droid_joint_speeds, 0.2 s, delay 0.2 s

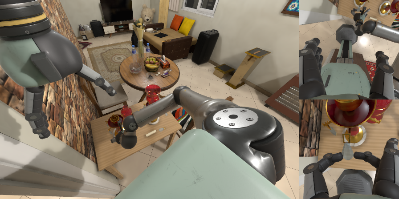R joints 53 36 -92 117 -55 -72 -117, 473 -100 176, 60 1 -80, -10 -99 -9, 22, tips 0 -22 129, 23 91 139, 0 17 130, -23 90 139. L joints 152 10 -97 106 -73 60 -79, 336 -28 671, 0 0 -100, 0 -100 0, 126, tips 0 76 145, 23 -74 147, 0 -74 147, -23 -74 147. Torso joints 857. Base. Camera 116 -51 863, 52 -42 -74, -63 -78 0

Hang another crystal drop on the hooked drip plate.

[0.08, -0.06, -0.25, -0.11, 0.29, 0.00, -0.14, 0.95, 0.000, 0.000, 0.000, 0.000, 0.000, 0.000, 0.000, 0.000, 0.000, 0.000, 0.000, 0.000, 0.00, 0.00, 0.00, 0.00, 0.00, 0.00, 0.00, 0.00, 0.000, 0.000, 0.000, 0.000, 0.000, 0.000, 0.000, 0.000, 0.000, 0.000, 0.000, 0.000, 0.000, 0.000, 0.000, 0.00]
